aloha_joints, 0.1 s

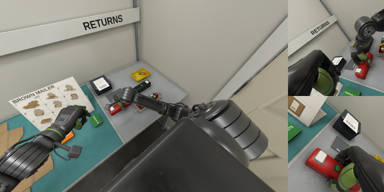R joints 20 27 -34 113 12 -83 39, 471 -155 19, 0 1 -100, 100 1 0, 44, tips 16 16 124, 21 76 125, 4 75 125, -13 74 122, -28 73 109. L joints 45 45 -62 136 23 -52 44, 406 15 180, 33 -35 -88, -63 61 -48, 0, tips 21 -44 80, 17 -47 124, 6 -44 74, -10 -40 66, -22 -38 60. Torso joints 450. Base. Head -39 52. Camera 81 -47 593, 48 -39 -78, -62 -78 0
[0.782, 0.792, -1.083, 2.376, 0.399, -0.916, 0.768, 0.00, 0.021, -0.044, 0.080, 0.017, -0.047, 0.124, 0.006, -0.044, 0.074, -0.010, -0.040, 0.066, -0.022, -0.038, 0.060, 0.346, 0.473, -0.590, 1.967, 0.213, -1.440, 0.689, 0.46, 0.016, 0.016, 0.124, 0.021, 0.076, 0.125, 0.004, 0.075, 0.125, -0.013, 0.074, 0.122, -0.028, 0.073, 0.109, 0.450, 0.000, 0.000, 0.000, -0.673, 0.900]

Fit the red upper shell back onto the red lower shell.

[0.782, 0.792, -1.083, 2.376, 0.400, -0.916, 0.768, 0.00, 0.021, -0.044, 0.081, 0.017, -0.048, 0.125, 0.006, -0.043, 0.074, -0.010, -0.040, 0.066, -0.022, -0.039, 0.061, 0.346, 0.473, -0.590, 1.967, 0.213, -1.440, 0.689, 0.30, 0.018, 0.048, 0.116, 0.020, 0.059, 0.122, 0.004, 0.066, 0.123, -0.013, 0.068, 0.120, -0.028, 0.073, 0.109, 0.450, 0.000, 0.000, 0.000, -0.672, 0.900]
